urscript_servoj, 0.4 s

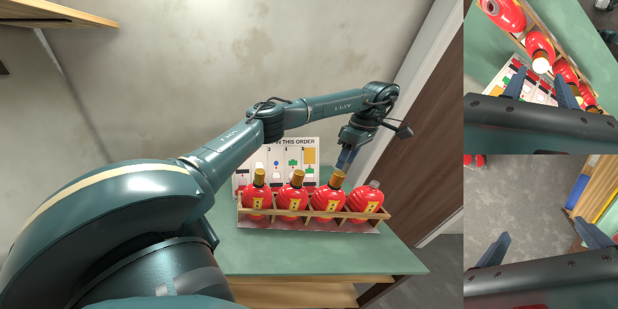R joints -23 125 33 115 -59 82 -140, 377 -299 343, 0 0 -100, 0 100 0, 110. L joints 97 21 -86 47 -90 100 -66, 617 209 300, 0 0 -100, -100 5 0, 48. Torso joints 443. Base. Head 56 32. Camera 79 74 592, 47 70 -54, 83 -56 0
servoj([-0.3973, 2.1782, 0.5843, 2.0143, -1.0235, 1.4302, -2.4411]) # right
rq_move(0) # right
servoj([1.6972, 0.3679, -1.4925, 0.8248, -1.5696, 1.7438, -1.1578]) # left
rq_move(144) # left
set_torso([0.443])
set_base([0.000, 0.000, 0.0000])
set_head([0.9767, 0.5663])

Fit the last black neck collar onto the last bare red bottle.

servoj([-0.4093, 2.1798, 0.5827, 2.0008, -1.0248, 1.4272, -2.4525]) # right
servoj([1.6956, 0.3471, -1.4958, 0.7904, -1.5720, 1.7434, -1.1720]) # left
set_base([0.010, -0.006, 0.0000])
